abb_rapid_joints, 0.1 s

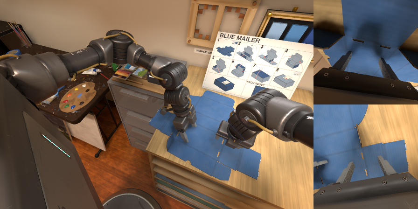R joints 99 11 -120 92 -54 -6 -29, 588 -89 30, 25 8 -96, 33 -94 0, 70. L joints 81 22 -98 99 -57 -12 92, 521 48 -3, 13 -36 -92, 94 33 0, 80. Torso joints 764. Base. Camera 205 -134 584, 39 52 -76, 77 -63 -3
T_ROB_R: MoveAbsJ [98.7,11.4,-119.7,91.5,-54.4,-5.7,-29.2], vmax, fine, tool0;
T_ROB_R: g_MoveTo 70.3;
T_ROB_L: MoveAbsJ [80.6,21.8,-98.1,98.9,-57.0,-12.0,91.7], vmax, fine, tool0;
T_ROB_L: g_MoveTo 80.2;
Set_torso [763.7];
Set_base [0.0,0.0,0.0];

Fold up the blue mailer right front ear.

T_ROB_R: MoveAbsJ [99.8,19.4,-120.5,99.5,-54.2,-8.2,-30.6], vmax, fine, tool0;
T_ROB_L: MoveAbsJ [79.9,21.4,-98.6,98.0,-56.7,-12.1,91.1], vmax, fine, tool0;
T_ROB_L: g_MoveTo 80.5;
Set_base [-0.1,0.0,0.0];
